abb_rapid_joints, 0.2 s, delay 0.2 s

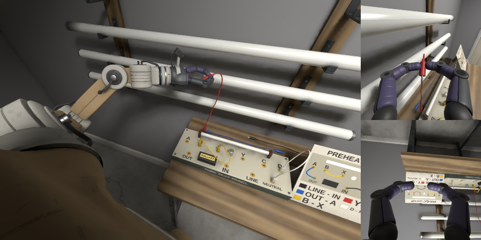R joints 28 96 -48 140 -31 -22 7, 345 -347 926, 58 27 -77, -42 91 0, 25, tips 0 -21 130, 0 21 131. L joints 10 52 12 116 -43 -3 156, 508 317 1102, 83 -55 -11, -55 -84 0, 7, tips 0 16 130, 0 -7 129. Torso joints 494. Base. Head 44 44. Camera 79 56 1367, 52 49 -70, 69 -72 0
T_ROB_R: MoveAbsJ [28.0,96.4,-48.1,140.3,-31.1,-21.9,7.0], vmax, fine, tool0;
T_ROB_R: g_MoveTo 24.9;
T_ROB_R: Set_thumb [0.0,-21.0,129.9];
T_ROB_R: Set_index [0.0,20.5,130.6];
T_ROB_L: MoveAbsJ [10.4,51.6,11.6,116.3,-42.5,-2.9,155.8], vmax, fine, tool0;
T_ROB_L: g_MoveTo 6.9;
T_ROB_L: Set_thumb [0.0,16.1,130.0];
T_ROB_L: Set_index [0.0,-7.4,129.2];
Set_torso [494.2];
Set_base [0.0,0.0,0.0];
Set_head [43.6,44.3];

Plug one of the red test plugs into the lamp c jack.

T_ROB_R: MoveAbsJ [26.4,95.9,-47.1,139.8,-31.1,-22.0,6.7], vmax, fine, tool0;
T_ROB_R: g_MoveTo 24.4;
T_ROB_R: Set_thumb [0.0,-21.2,129.8];
T_ROB_R: Set_index [0.0,20.2,130.8];
T_ROB_L: MoveAbsJ [10.4,50.6,11.9,115.8,-43.7,-3.1,155.1], vmax, fine, tool0;
T_ROB_L: g_MoveTo 0.0;
T_ROB_L: Set_thumb [0.0,8.0,124.3];
T_ROB_L: Set_index [0.0,1.7,124.1];
Set_torso [536.9];
Set_base [0.1,-0.1,0.0];
Set_head [43.5,44.3];
